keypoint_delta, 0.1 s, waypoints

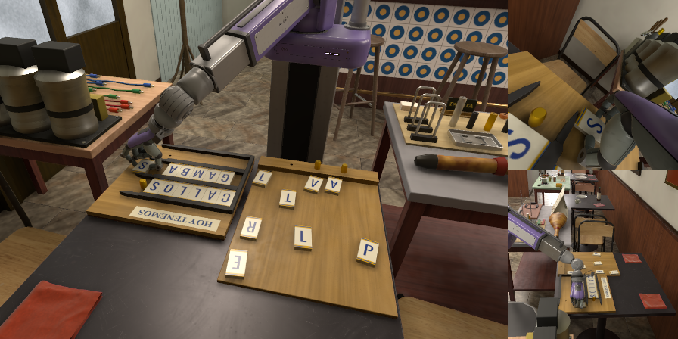R -289 528 757, 1 100 0, -98 1 21, 14, tips 17 24 105, 17 75 105, 6 33 76, -8 29 69, -18 31 61. Base. Camera 545, 2 57 82, 100 -3 0

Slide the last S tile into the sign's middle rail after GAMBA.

R505499499514498498506501499t500498501i500499500m500500500r500500499l501500500 B500500500
